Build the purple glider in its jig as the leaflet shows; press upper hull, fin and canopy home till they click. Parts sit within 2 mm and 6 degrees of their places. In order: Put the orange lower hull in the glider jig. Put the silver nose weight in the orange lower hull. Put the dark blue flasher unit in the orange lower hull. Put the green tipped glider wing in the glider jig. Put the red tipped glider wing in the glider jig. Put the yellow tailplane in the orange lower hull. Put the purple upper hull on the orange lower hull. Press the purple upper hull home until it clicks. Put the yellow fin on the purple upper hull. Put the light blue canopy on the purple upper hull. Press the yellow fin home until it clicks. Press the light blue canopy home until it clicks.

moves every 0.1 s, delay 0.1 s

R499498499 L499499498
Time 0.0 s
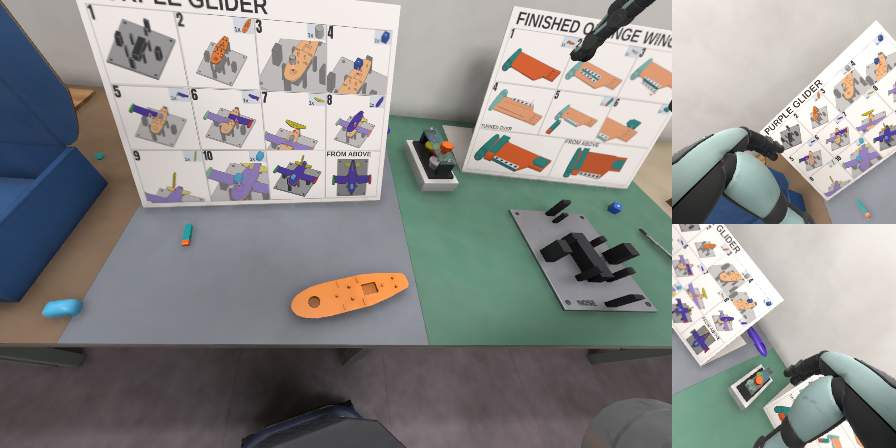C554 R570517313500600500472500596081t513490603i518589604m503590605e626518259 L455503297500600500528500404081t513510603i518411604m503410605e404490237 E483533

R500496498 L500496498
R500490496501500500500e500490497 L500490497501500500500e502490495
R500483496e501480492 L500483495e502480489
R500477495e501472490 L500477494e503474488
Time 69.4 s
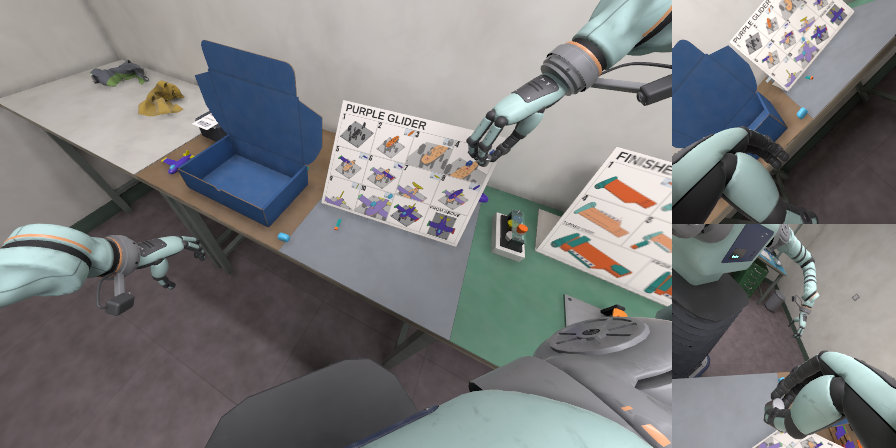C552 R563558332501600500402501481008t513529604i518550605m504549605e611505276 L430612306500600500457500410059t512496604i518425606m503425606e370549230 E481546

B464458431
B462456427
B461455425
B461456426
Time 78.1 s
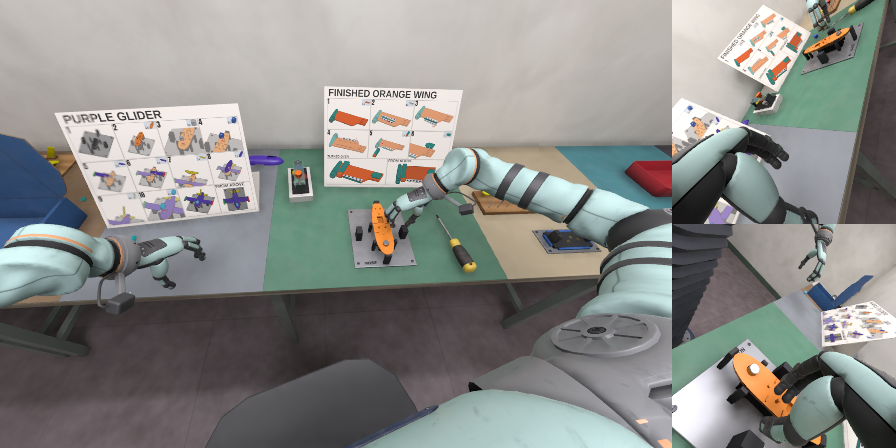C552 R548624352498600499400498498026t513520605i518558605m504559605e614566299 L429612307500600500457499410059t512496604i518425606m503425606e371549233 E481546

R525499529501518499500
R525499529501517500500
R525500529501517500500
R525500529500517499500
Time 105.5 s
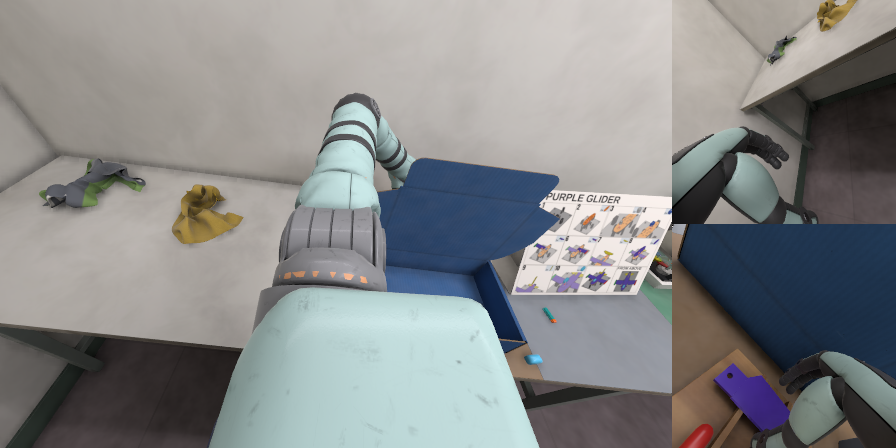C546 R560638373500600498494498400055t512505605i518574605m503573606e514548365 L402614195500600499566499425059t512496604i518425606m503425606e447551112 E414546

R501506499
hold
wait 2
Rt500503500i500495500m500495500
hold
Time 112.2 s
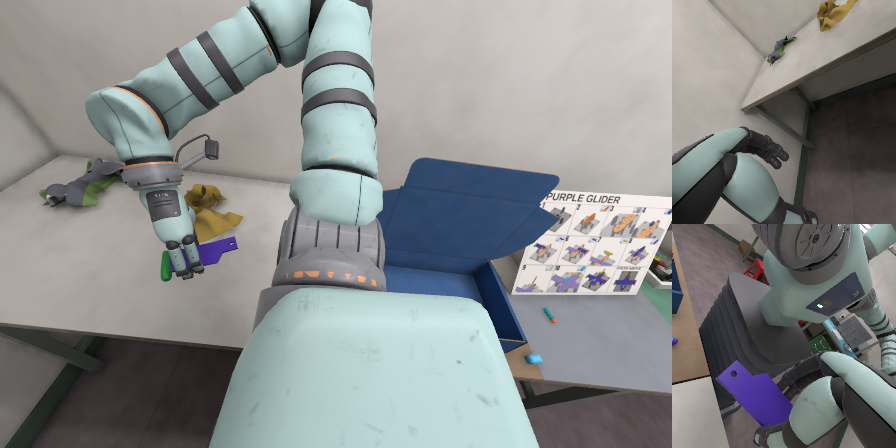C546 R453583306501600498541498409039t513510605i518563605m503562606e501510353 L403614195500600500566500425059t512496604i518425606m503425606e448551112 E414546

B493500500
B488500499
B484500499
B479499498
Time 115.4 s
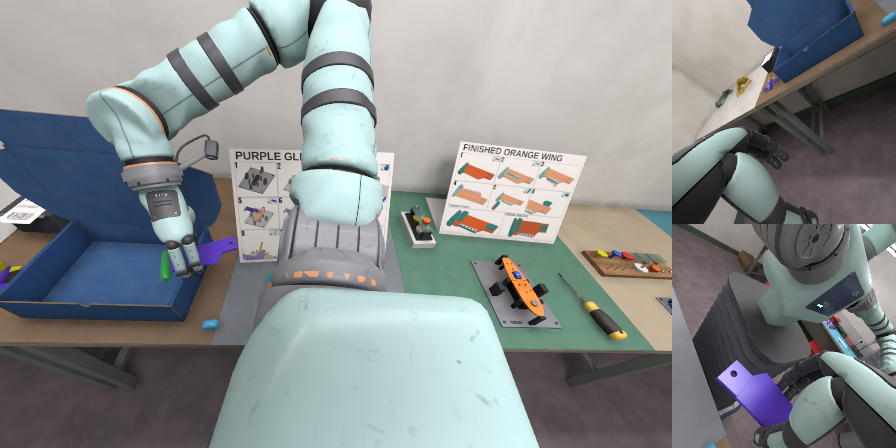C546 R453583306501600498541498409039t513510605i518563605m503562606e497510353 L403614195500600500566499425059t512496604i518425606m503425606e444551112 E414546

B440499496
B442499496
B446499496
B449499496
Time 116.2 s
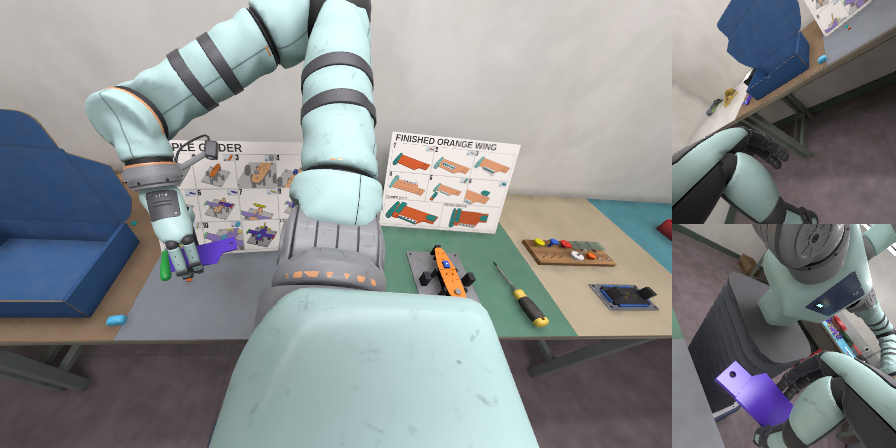C546 R453583306501600498541498409039t513510605i518563605m504562605e498510353 L402614195500600500566500425059t512496604i518425606m503425606e445551112 E414546

B469500498
B473500498
B478499498
B483499499
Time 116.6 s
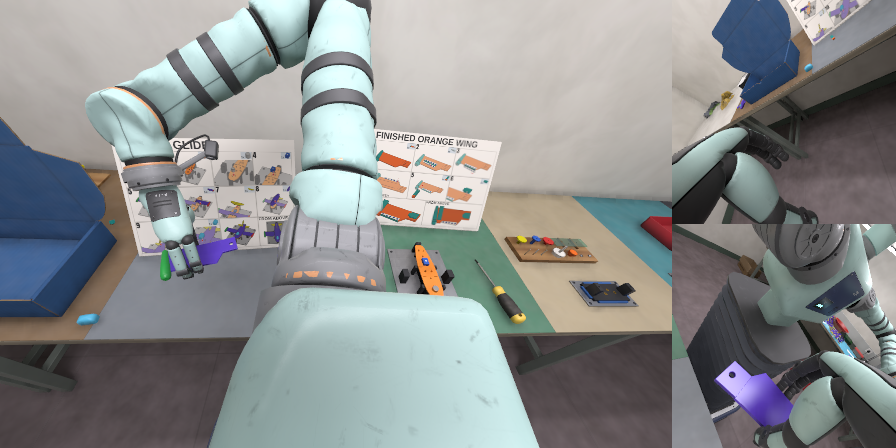C546 R453583306501600498541498409039t513510605i518563605m504562605e499510353 L402614195500600500566500425059t512496604i518425606m503425606e446551112 E414546

B488500499
B493500500
B497500499
B495498493
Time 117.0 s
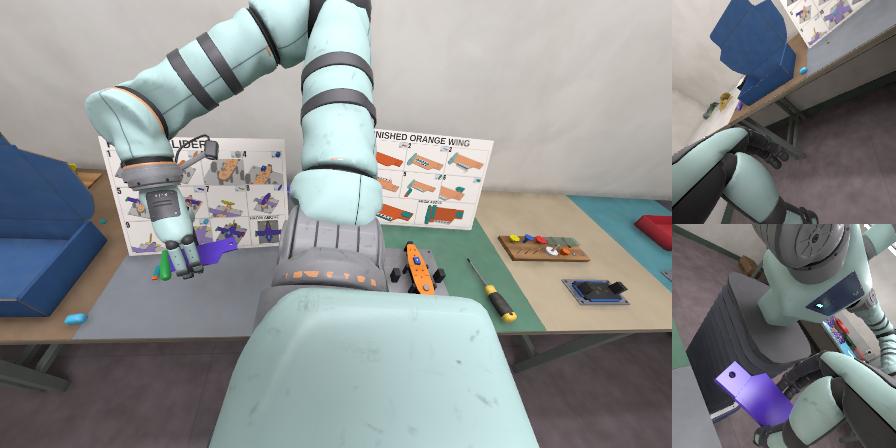C546 R453583306501600498541498409039t513510605i518563605m504562605e500510353 L402614195500600500566500425059t512496604i518425606m503425606e447551112 E414546

B488495482
B480492469
B473489457
B466486447
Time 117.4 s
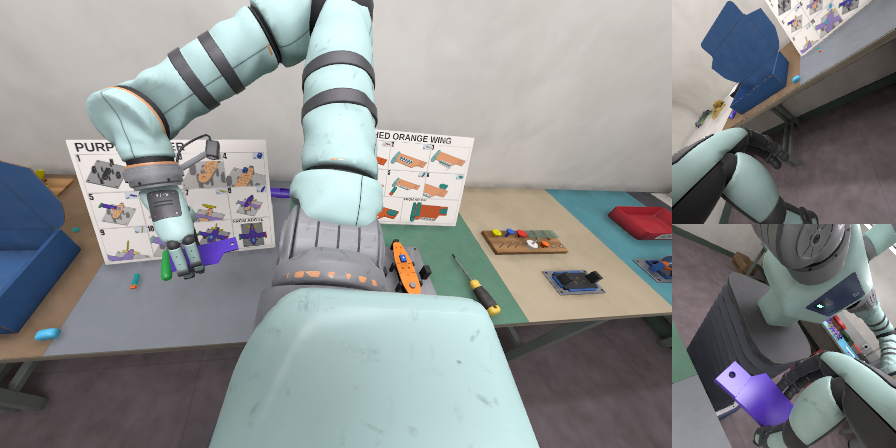C546 R454583306501600499541498409039t513510605i518563605m504562605e500509353 L404614195501600500566499425059t512496604i518425606m503425606e451551111 E414546

B460483438
B455482431
B453482427
B452482426
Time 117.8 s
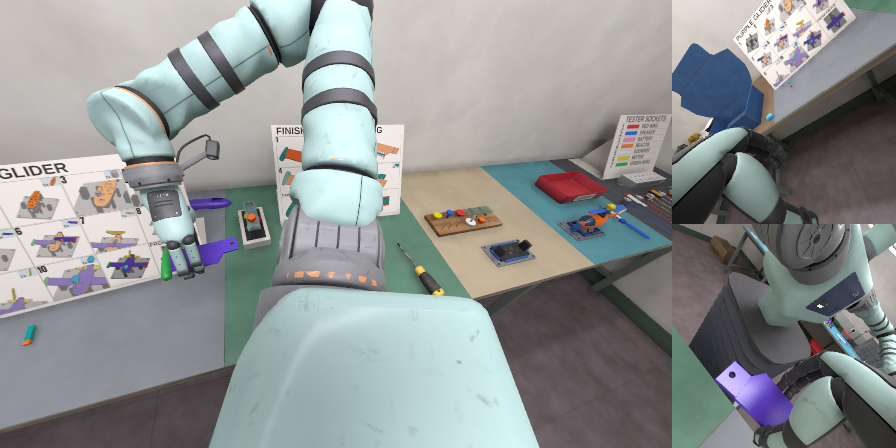C546 R454583306501600498541498409039t513510605i518563605m504562605e496509351 L403614194500600499566499425059t512496604i518425606m503425606e449551109 E414546

B452482426
B453482429
B457483434
B462485441
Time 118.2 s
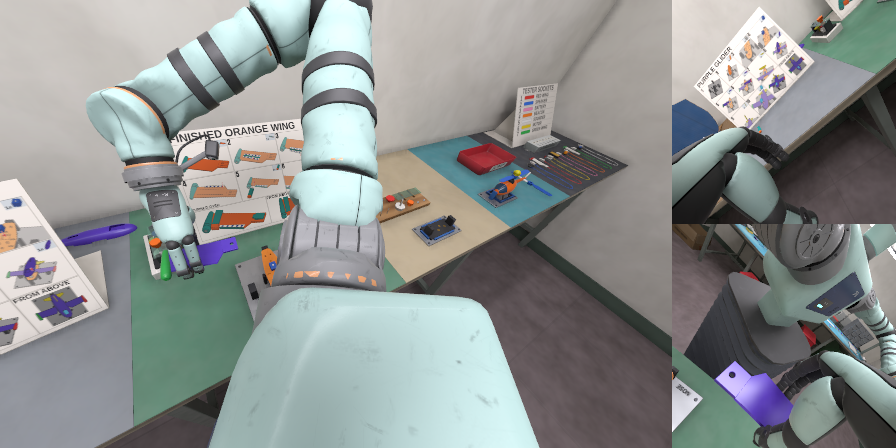C546 R453583306500600498541498409039t513510605i518563605m504562605e496510351 L403614194500600499566499425059t512496604i518425606m503425606e448551109 E414546

B468488450
B475490462
B483493474
B492496487
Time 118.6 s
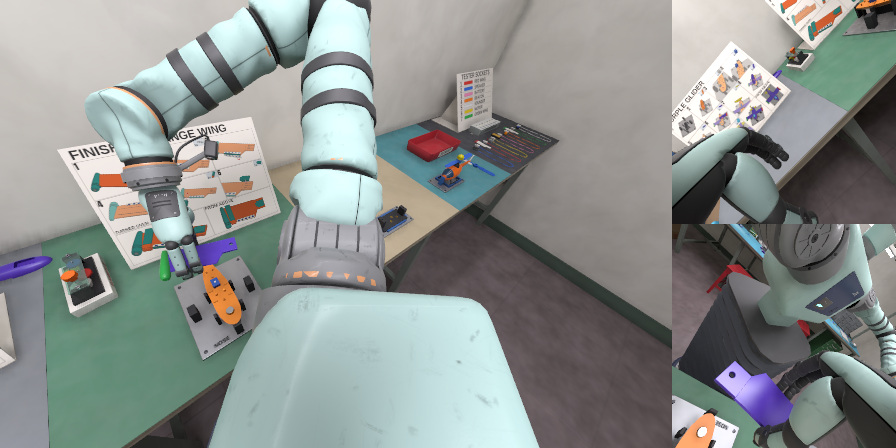C546 R453583306500600498541498409039t513510605i518563605m504562605e498510352 L402613194500600499566500425059t512496604i518425606m503425606e447551110 E414546

hold
hold
Rt502511499m500496499
hold
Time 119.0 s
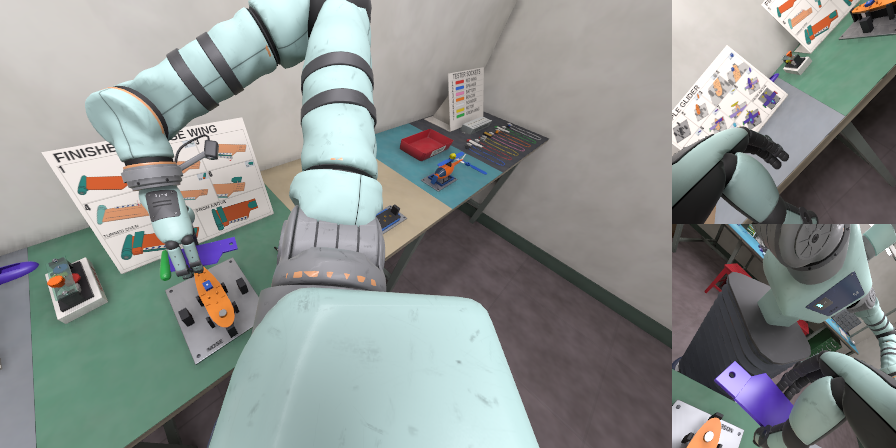C546 R453583306501600498541498409039t513510605i518563605m504562605e502510353 L403614195500600500566499425059t512496604i518425606m503425606e448551112 E414546

hold
hold
hold
hold
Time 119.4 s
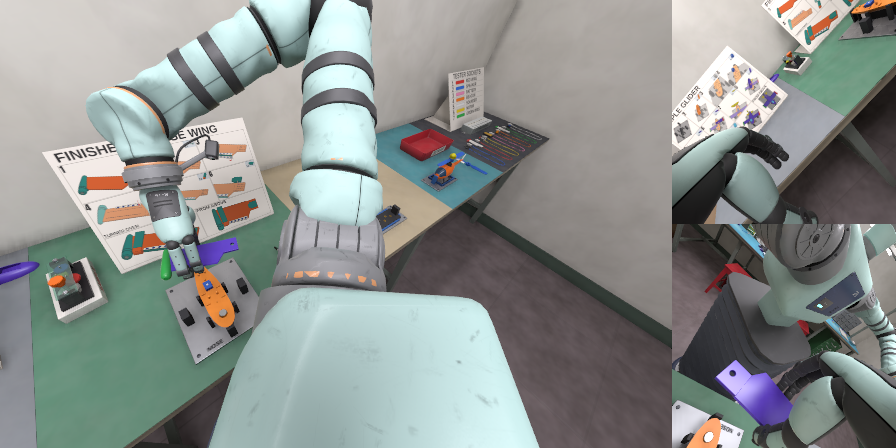C546 R453583306500600498541498409039t514510605i518563605m504561605e501510353 L403614195500600500566500425059t512496604i518425606m503425606e447551112 E414546

hold
E510500
Rt499511499 E534500
E567500
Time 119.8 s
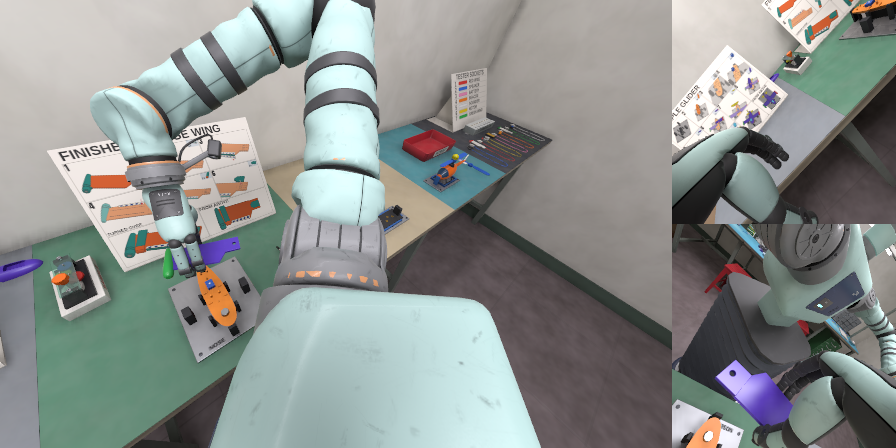C546 R455583307501600498539498408039t514510605i518563605m504561605e504510353 L402614197500600500564499423059t512496604i518425606m503425606e445551113 E415546

E598500
E618500
E623500
E612500
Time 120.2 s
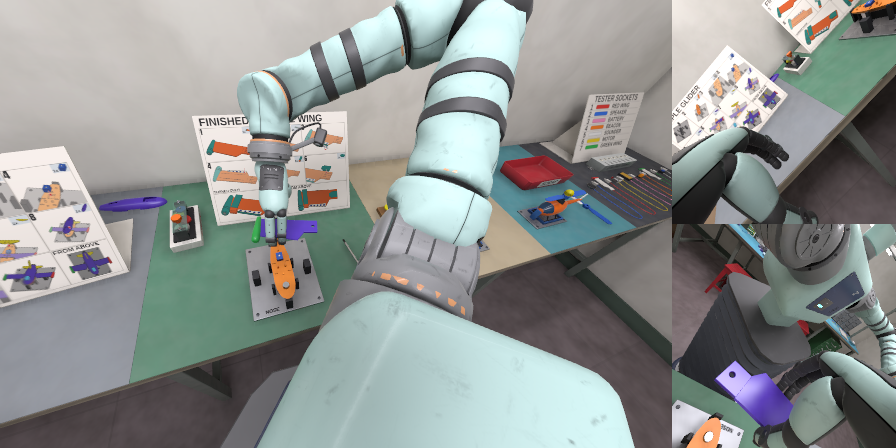C549 R490582320500600498498498400039t513510605i518563605m504562605e553509341 L397613240500600499528499404059t512496604i518425606m503425606e402550146 E439546

E584500
E549500
hold
hold
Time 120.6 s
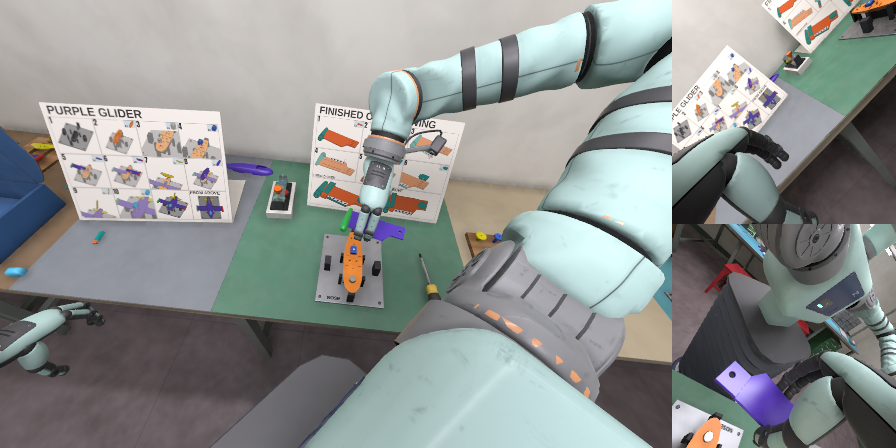C551 R521582318499600498464498407039t513510605i518563605m504562605e588508316 L406612275500600500493500400059t512496604i518425606m503425606e379550185 E459546

hold
hold
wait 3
R502500502e502506503
R503503506e507517508
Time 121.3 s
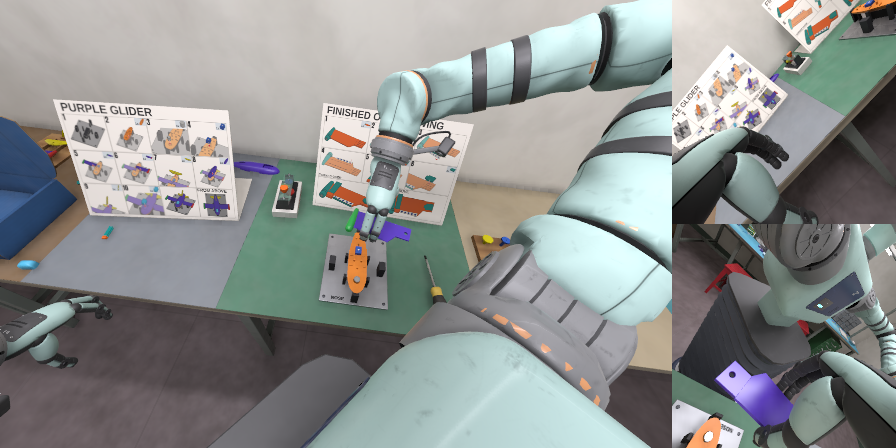C551 R522582318499600498463498407039t513510605i518563605m504562605e589508315 L407612277500600500492499400059t512496604i518425606m503425606e378550187 E460546

R504507511e512530513
R504512515500499501500e515542517
R502520518500498501500e513553521
R497531520501496501500e503559525
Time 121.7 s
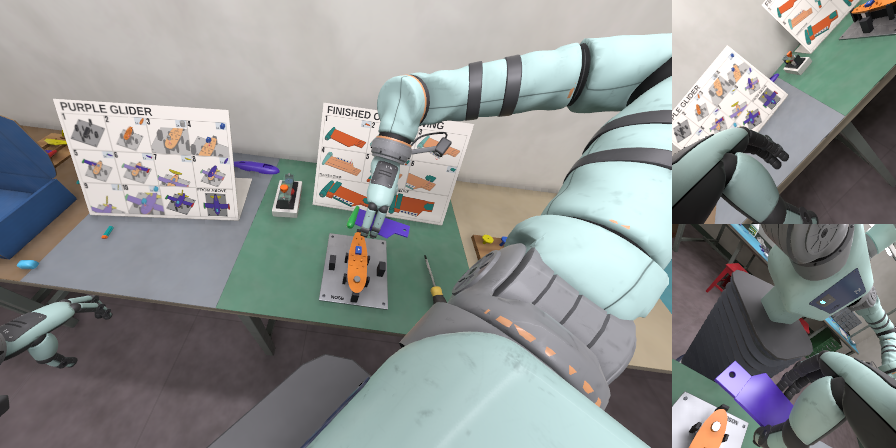C551 R523585322498600498463497407039t513510605i518563605m504562605e594520320 L407612277500600500491500400059t512496604i518425606m503425606e378550187 E460546

R487542518501493501500e490563529
R476547512501490501500e477561530 Le500500501
R470544504501488501500e468553527
R470536498501489501500e469542520
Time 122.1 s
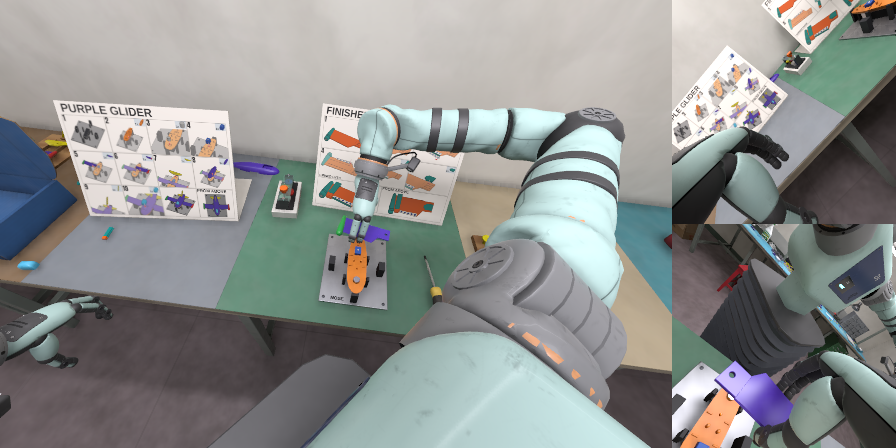C551 R518603330497600497473497404039t513510605i518563605m504562605e589547332 L407612277500600499492499400059t512496604i518425606m503425606e378550187 E460546

R476525496501491501500t501511499m499496499
R485514496501494501500
R494505497501497500500
hold
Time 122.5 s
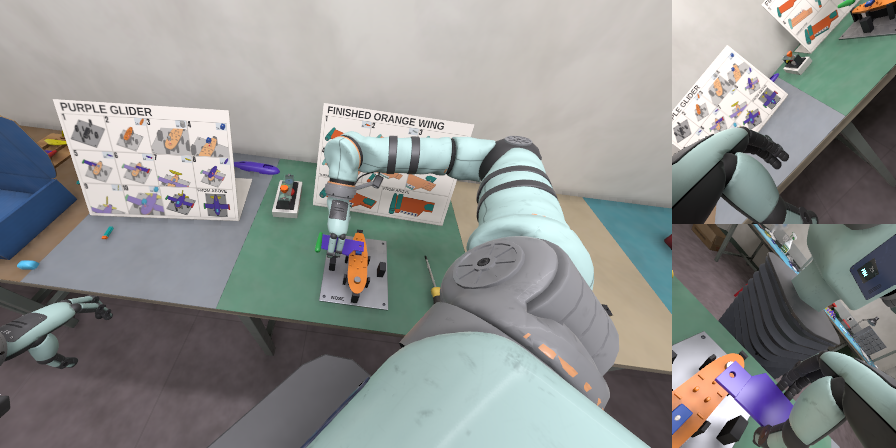C551 R508616329496600497487497401039t513510605i518563605m503562605e579560338 L407612276500600499491499400059t512496604i518425606m503425606e379550187 E460546

hold
hold
R500504499
R500509499
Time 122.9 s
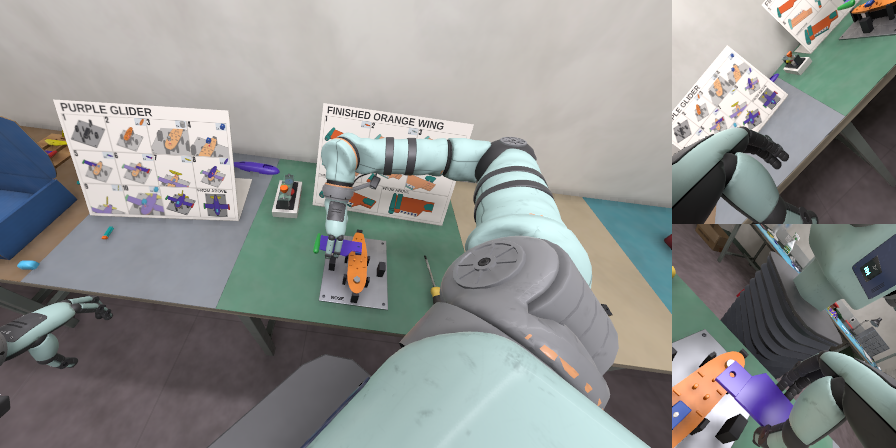C551 R507616329497600498487497401039t513510605i518563605m503562605e578561338 L407612276500600500492499400059t512496604i518425606m503425606e378550187 E460546

R500511499501500499500
R500511499
R500511499500499499500
R500511499500499498500
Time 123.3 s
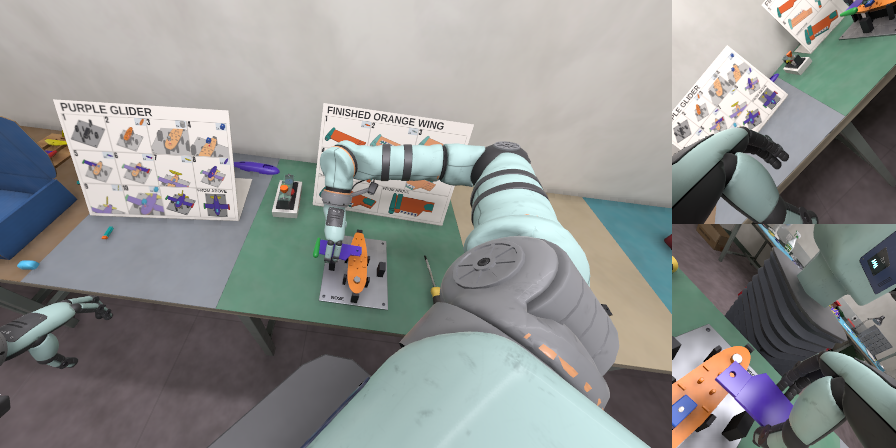C551 R507621329498600498487498401039t513510605i518563605m503562605e577563338 L407612276500600500491499400059t512496604i518425606m503425606e378550187 E460546

R500511500
R500511499501500499500
R500511499
R500510499
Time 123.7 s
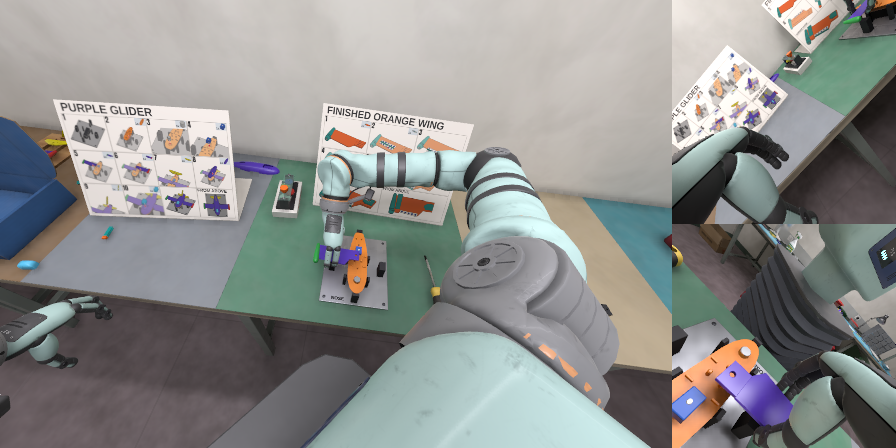C551 R507627329500600498488498401039t513510605i518563605m503562605e575566339 L407612276500600499492499400059t512496604i518425606m503425606e378550187 E460546

R500505499
hold
R501499499
hold
hold
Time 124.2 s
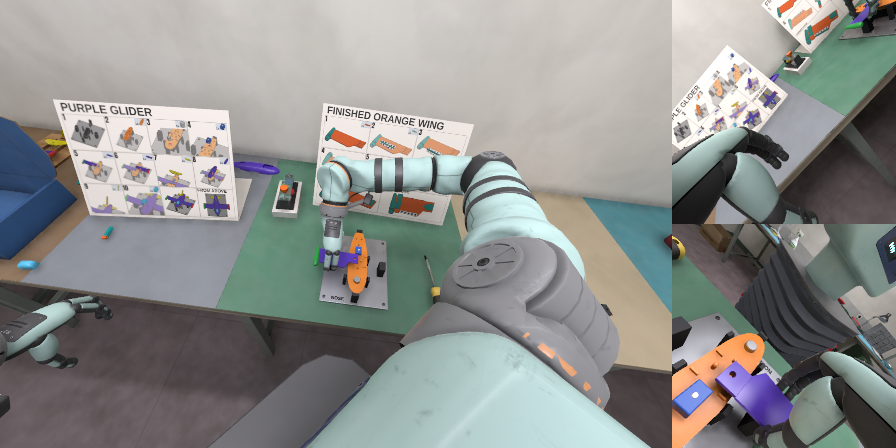C551 R507630329500600499488499401039t513510605i518563605m503562605e575568338 L407612276500600500492499400059t512496604i518425606m503425606e378550187 E460546

hold
R500499499500500499500
R500502499
R500504499
R500504500
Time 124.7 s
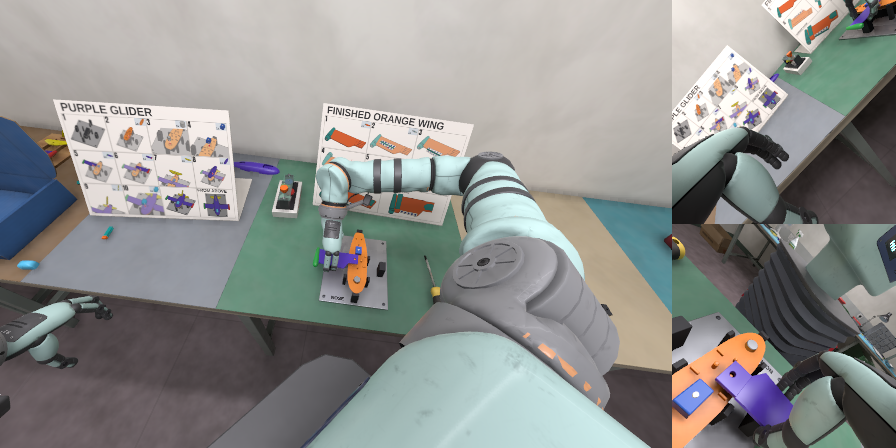C551 R507631329501600499488499401039t513510605i518563605m503562605e574568339 L407612276500600500492499400059t512496604i518425606m503425606e378550187 E460546

R500503500
R501502499
hold
hold
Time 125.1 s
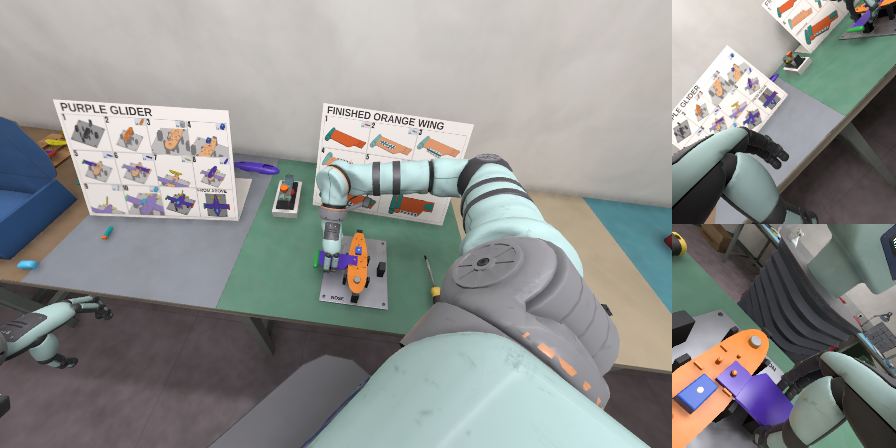C551 R507633330501600499488499401039t513510605i518563605m503562605e574569338 L407612276500600500491500400059t512496604i518425606m503425606e378550187 E460546

Rt500509499i499495499m501497499
R500499499t500503500i500498500m500499500
Rt500499500i500501500m500501500
Rt500499500
Rt500498500i500502500m500502500
Rt500498500i500503500m500503500
Rt500495500i500506500m500506500
Rt500497500i500506500m500508500
Rt500499500i500505500
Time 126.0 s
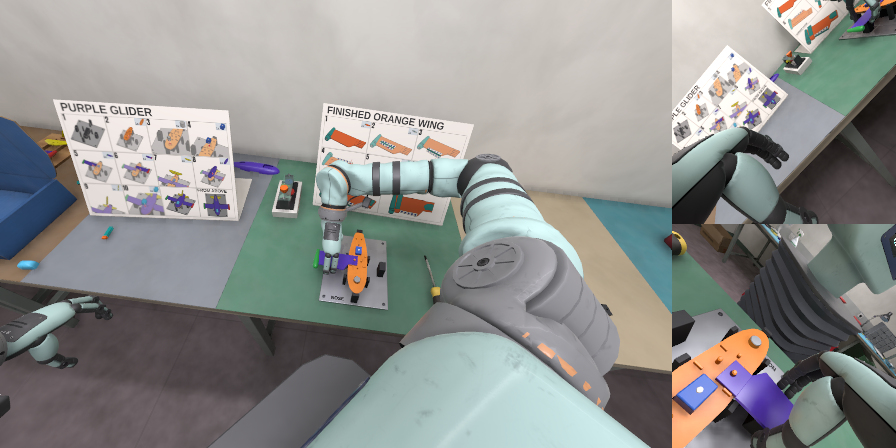C551 R507633330501600499488499401049t513506605i518568605m503567605e574570338 L407612276500600499491499400059t512496604i518425606m503425606e378550187 E460546

Rt500502500
R501497499
R500489499
R500480499
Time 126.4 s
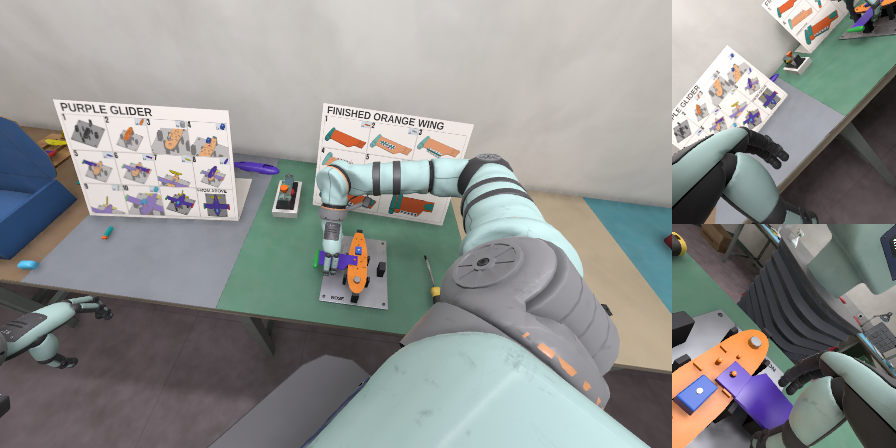C551 R507632329501600499488499401052t513506605i518571605m503572605e574569338 L407612276500600499491499400059t512496604i518425606m503425606e378550187 E460546

R501473499
R502469498500501500500
R506464495500504500500
R510459491500507500500
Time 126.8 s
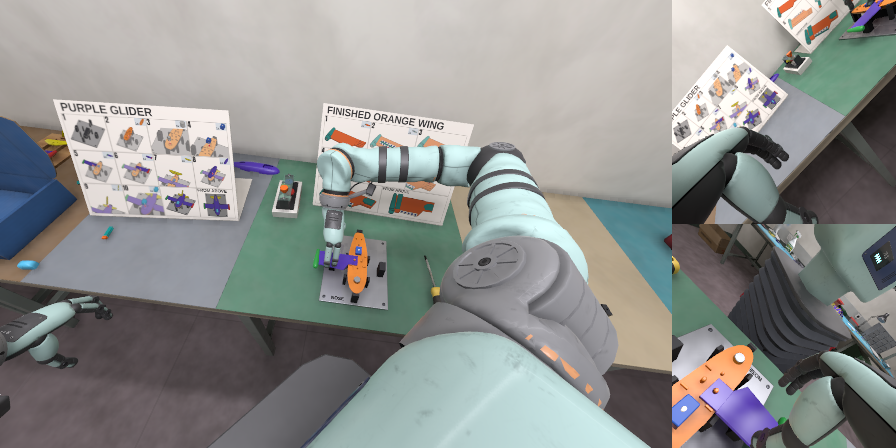C551 R507620329501600499487499401052t513507605i518571605m503572605e576564339 L407612276500600499491499400059t512496604i518425606m503425606e378550187 E460546

R513455488500509500500
R515453487499511500500
R516453487499511500500
R516454487499511500500
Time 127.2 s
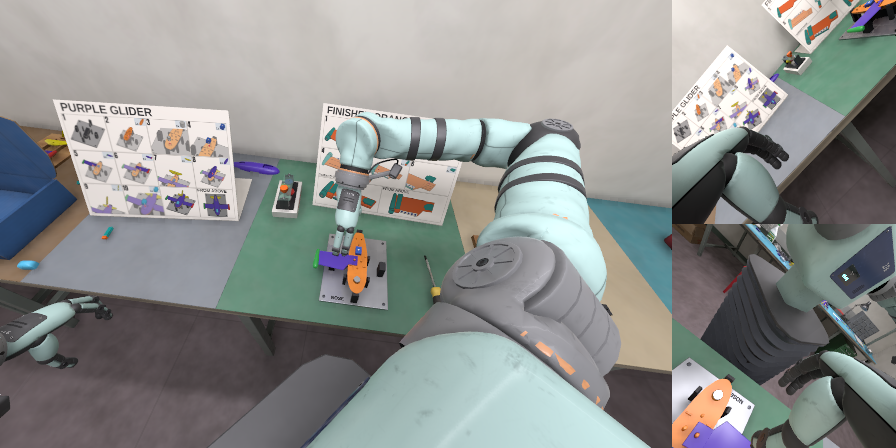C551 R513601324500600499472500404052t513507605i518571605m503572605e585551335 L407612276500600500491500400059t512496604i518425606m503425606e378550187 E460546

R515455488499511501500
R514457488499511501500
R511465490499508500500
R507475493499506500500
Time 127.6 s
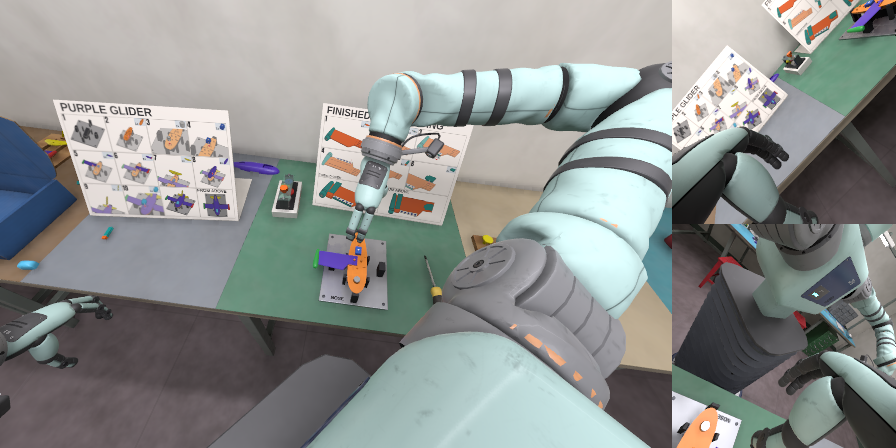C551 R519582320500600499457499410052t513507605i518571605m503572605e594527324 L407612277500600500491499400059t512496604i518425606m503425606e378550187 E460546

R504486496
hold
hold
hold
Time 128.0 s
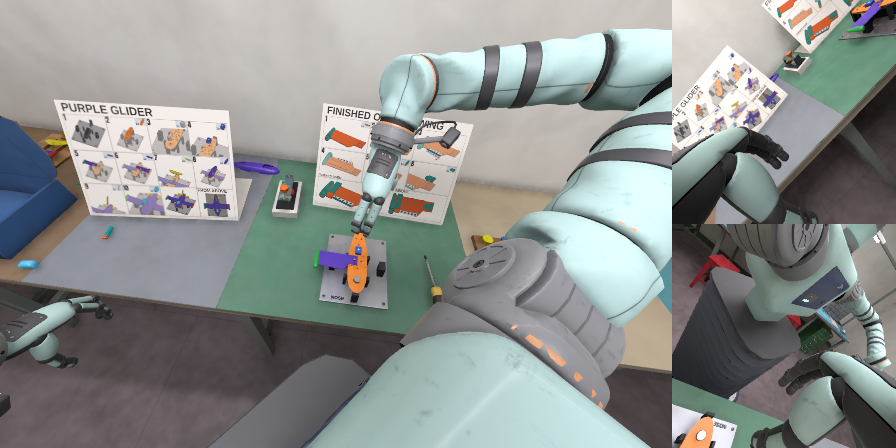C551 R520577319499600498454498411052t513507605i518571605m503572605e595517317 L407612277500600500492499400059t512496604i518425606m503425606e378550187 E460546

hold
R502498498
hold
hold
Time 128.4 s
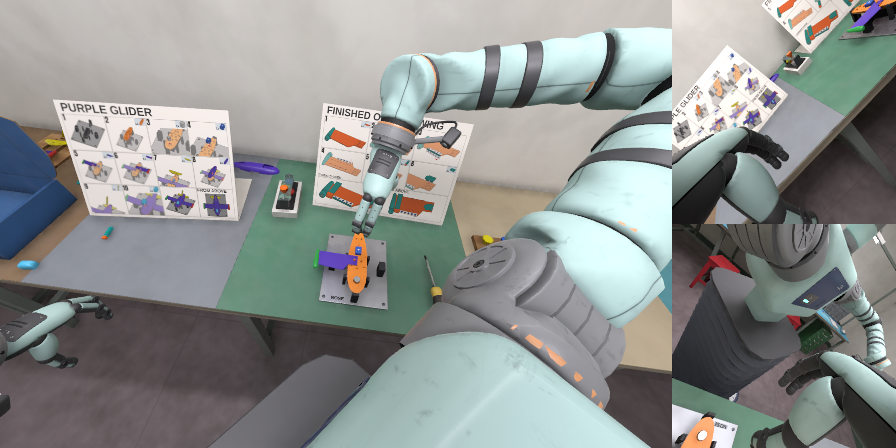C551 R521577318499600498454498411052t513507605i518571605m503572605e595517317 L407612277500600500491500400059t512496604i518425606m503425606e378550187 E460546

R501499499
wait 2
B501501500
B504504502
B509509505
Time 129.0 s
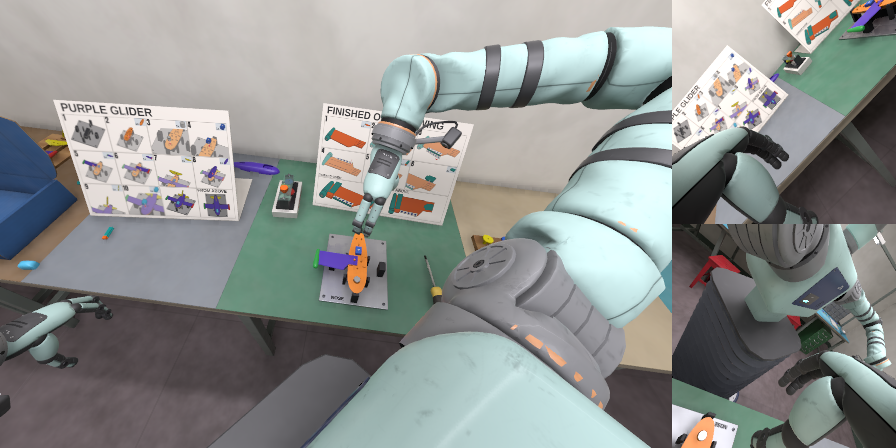C551 R521577318499600498454498411052t513507605i518571605m503572605e595517317 L407612277500600500492499400059t512496604i518425606m503425606e378550187 E460546

B514514508
B519519510
B524524512
B529529514
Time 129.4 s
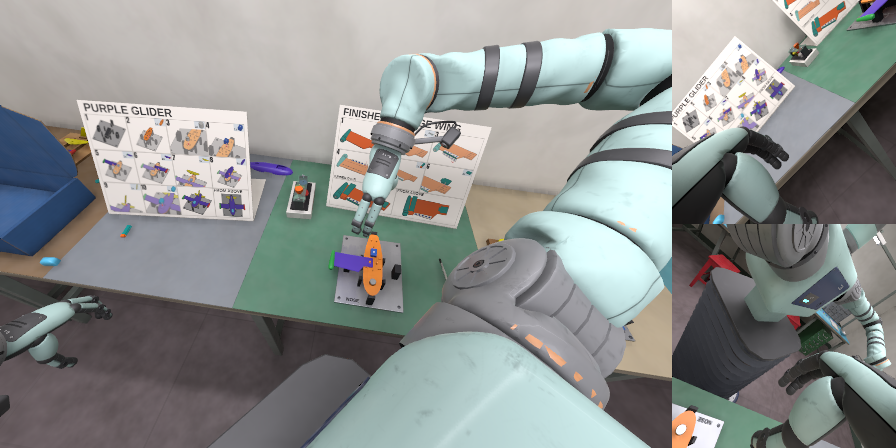C551 R520577318499600498454498411052t513507605i518571605m503572605e596517316 L406612277500600499492499400059t512496604i518425606m503425606e379550188 E460546

B533533517
B536536519
B539539520
B542543522
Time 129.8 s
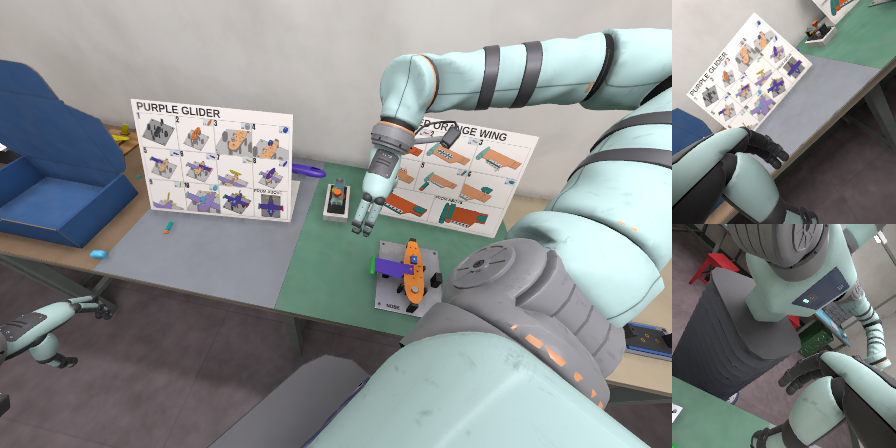C551 R520577319499600498454498411052t513507605i518571605m503572605e598517316 L406612277500600499492499400059t512496604i518425606m503425606e381550188 E460546

B545546523
B547547524
B548549525
B549550526
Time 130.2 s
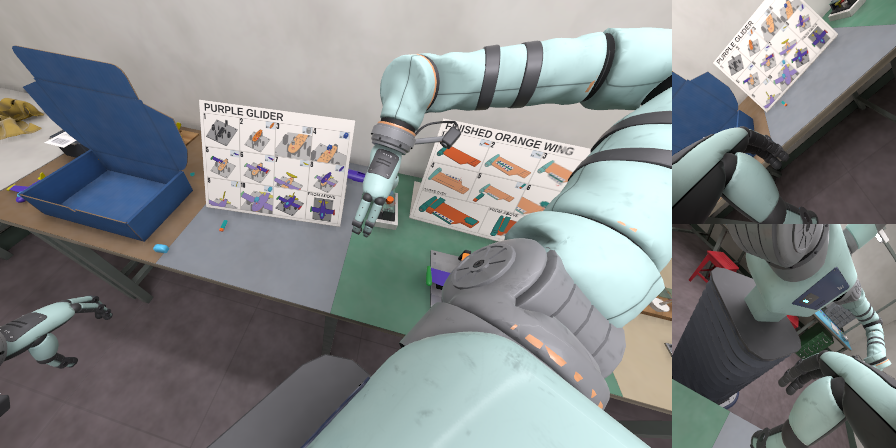C551 R521577318499600498454498411052t513507605i518571605m503572605e599517316 L407612277500600499492499400059t512496604i518425606m503425606e382550188 E460546

B549551526
B549551526
B549550526
B548549525
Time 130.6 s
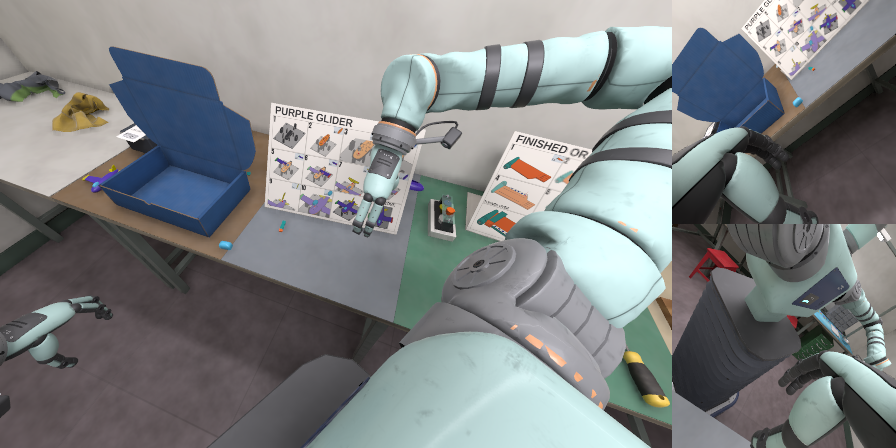C551 R521577318499600498454498411052t513507605i518571605m503572605e600517315 L407612276500600499492499400059t512496604i518425606m503425606e382550188 E460546

B547548524
B545545523
B542542522
B539540520
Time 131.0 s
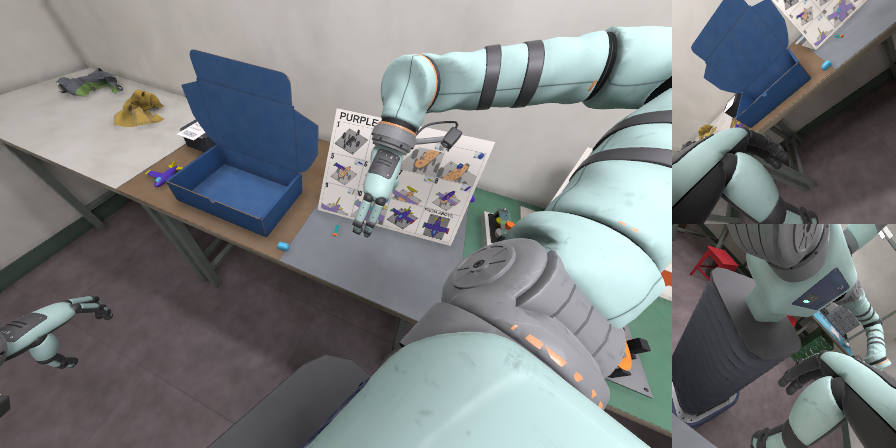C551 R521577318500600498454498411052t513507605i518571605m503572605e600516315 L407613276500600500491500400059t512496604i518425606m503425606e382550188 E460546

B535536519
B532532517
B528528514
B524524512
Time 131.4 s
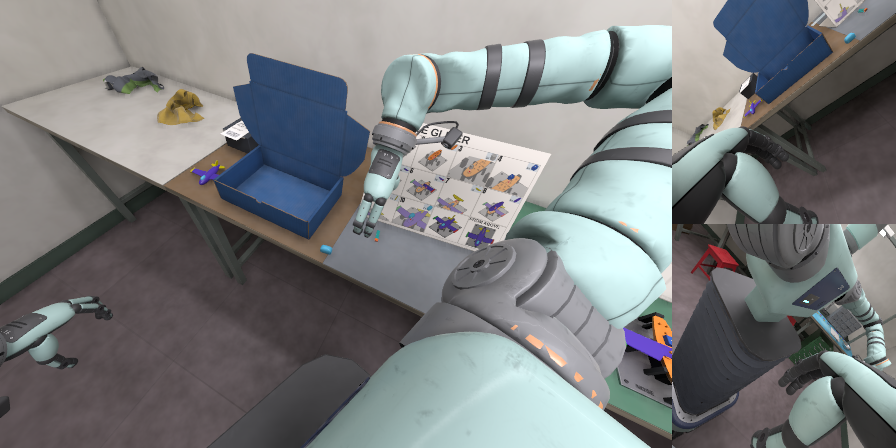C551 R521577318500600498454498411052t513507605i518571605m503572605e598516316 L407612276500600500491500400059t512496604i518425606m503425606e381550187 E460546

B519519510
B514514507
B509509505
hold
